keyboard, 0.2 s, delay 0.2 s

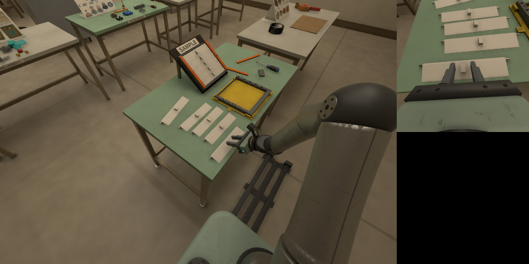R 169 668 434, -60 62 50, 64 0 77, 36. Base. Camera 712, 0 81 59, 100 0 0

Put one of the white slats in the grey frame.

> a2 f4 w1
